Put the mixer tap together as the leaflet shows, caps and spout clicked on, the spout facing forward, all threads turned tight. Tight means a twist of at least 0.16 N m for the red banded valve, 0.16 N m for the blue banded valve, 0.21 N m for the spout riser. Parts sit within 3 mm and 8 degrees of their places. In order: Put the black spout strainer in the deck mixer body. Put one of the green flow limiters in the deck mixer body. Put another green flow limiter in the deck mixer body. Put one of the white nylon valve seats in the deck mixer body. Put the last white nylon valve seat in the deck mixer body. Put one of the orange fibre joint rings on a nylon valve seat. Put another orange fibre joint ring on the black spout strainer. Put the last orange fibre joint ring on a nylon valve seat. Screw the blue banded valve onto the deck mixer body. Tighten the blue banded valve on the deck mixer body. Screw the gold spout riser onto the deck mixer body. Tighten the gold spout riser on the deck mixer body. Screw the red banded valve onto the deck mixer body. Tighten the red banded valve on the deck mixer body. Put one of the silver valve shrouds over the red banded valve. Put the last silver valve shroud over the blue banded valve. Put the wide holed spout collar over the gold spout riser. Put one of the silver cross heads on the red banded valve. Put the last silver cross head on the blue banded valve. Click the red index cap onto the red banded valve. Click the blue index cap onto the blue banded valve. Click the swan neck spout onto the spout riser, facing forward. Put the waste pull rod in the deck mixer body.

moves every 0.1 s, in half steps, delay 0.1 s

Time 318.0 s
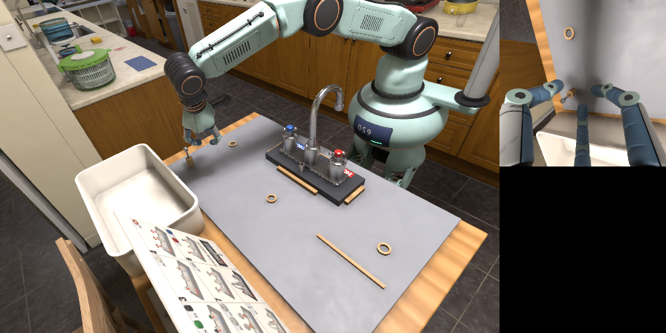C542 R445617419491594532496531405039t500463647i520511646m480511647e529543434

R442530525484504514500t500512500
R450526519486502514500t500507497i489494495m511494495
R456524515488502514500t500499500i500501500m500501500
R466520513492502512500t500504499i496498499m505498498
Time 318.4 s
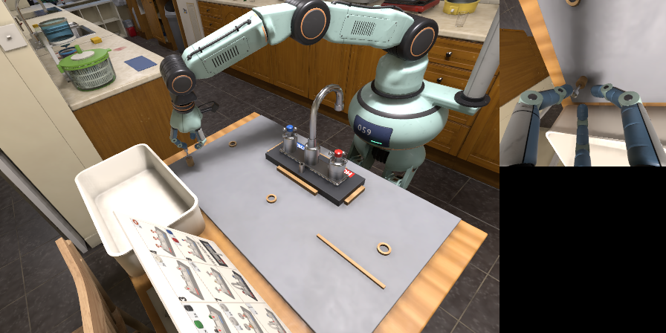C542 R433623425482596521491520402023t500476645i515508644m485508645e525549439

R474518510494502510500t500513496i489494494m511494494
R484510504t500519492i480488488m520488488
R494504502498500502500t500497502i507504503m492504503
hold
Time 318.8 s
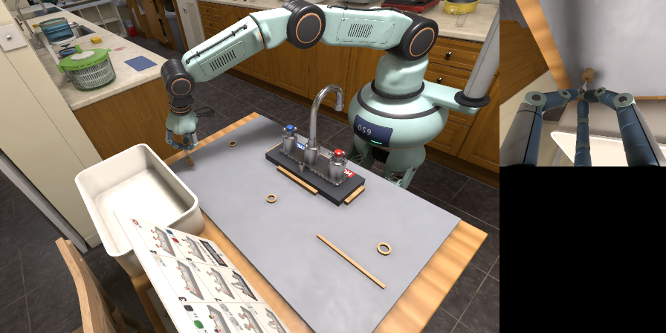C542 R428626426477596517489515402003t500487641i507503640m493503641e524551440

hold
R500510504
R502518508
R502520506
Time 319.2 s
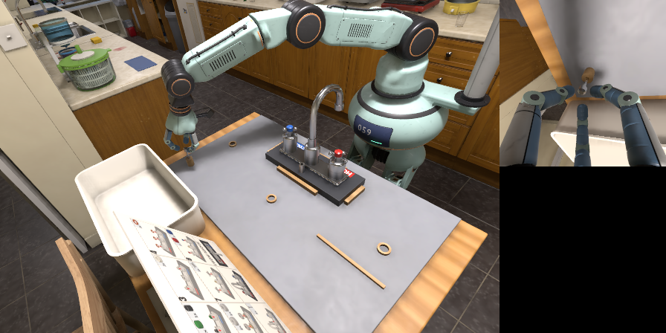C542 R428628427477596517489515402029t500477646i519511646m480511646e524551441

R500514502
R500508500
hold
hold
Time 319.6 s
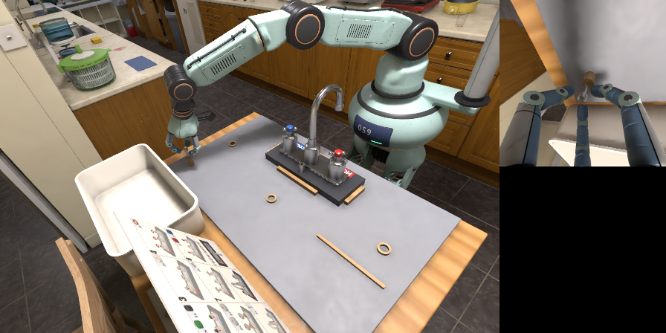C542 R428630428477596517489515402030t500477646i519511646m480511646e524551441

Rt500505500i496498500m504498500
hold
Rt500505500i496498500m504498500
Rt500505500i496497500m504498500
Rt500504500i496497500m504498500
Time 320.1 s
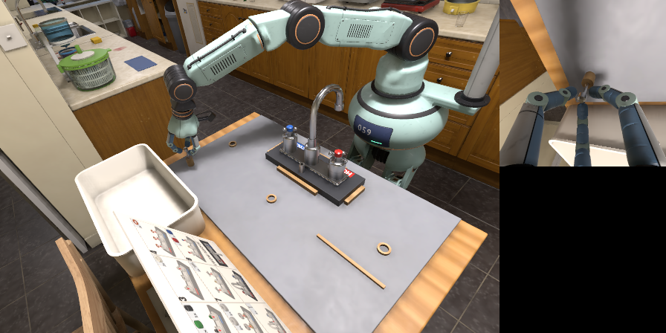C542 R428630427477596517489515402020t500482646i516509647m484509646e524551441

Rt500505500i496497500m504498500
Rt500505500i495498500m504498500
Rt500505500i495498500m504498500
Rt500502499i496498498m504498498
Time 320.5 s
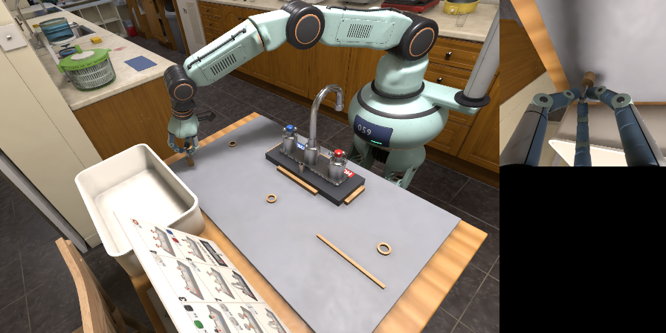C542 R428630427477596517489515402011t500488647i512507648m487508648e524551441

Rt500505497i492495495m509495495
R500500500t500508495i489493492m512493492
R500486500m511494493
R500470500i490495494m510494494
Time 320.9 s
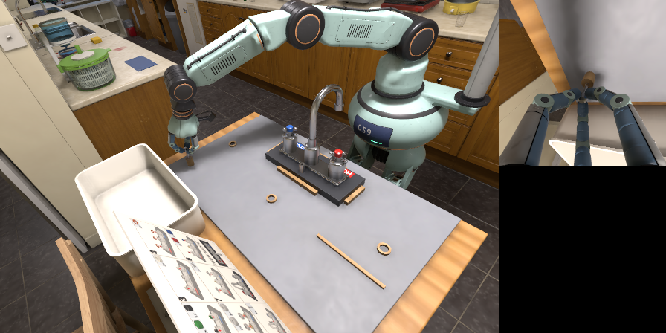C542 R428630428477596517489515402009t500488646i511506646m488507646e524551441

R500454500
R502444498500504500500t500507496
R520454490494524498500
R544474481488546496500
